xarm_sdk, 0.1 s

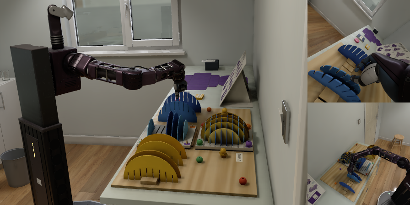R 479 -424 145, 0 0 -100, 84 54 0, 3, tips 18 27 105, 18 51 105, 5 33 54, -8 32 49, -18 32 46. Base. Camera -858 -1655 683, 65 70 -30, 72 -70 -6
arm.set_servo_cartesian([479.0, -423.7, 144.7, 179.9, -0.2, 122.9])
arm.set_gripper_position(32)
arm.move_thumb(17.8, 26.6, 104.9)
arm.move_index(17.7, 51.1, 105.3)
arm.move_middle(4.6, 33.4, 53.6)
arm.move_ring(-8.1, 31.8, 49.3)
arm.move_little(-18.0, 31.9, 46.1)
base.move(0.0, 0.0, 0.0)

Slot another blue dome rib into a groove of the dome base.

arm.set_servo_cartesian([478.1, -424.2, 136.1, 180.0, 0.0, 122.7])
arm.set_gripper_position(33)
arm.move_thumb(18.2, 26.1, 104.7)
arm.move_index(18.1, 51.8, 105.0)
arm.move_middle(4.7, 33.4, 53.5)
arm.move_ring(-8.1, 32.1, 49.1)
arm.move_little(-17.8, 32.0, 46.1)
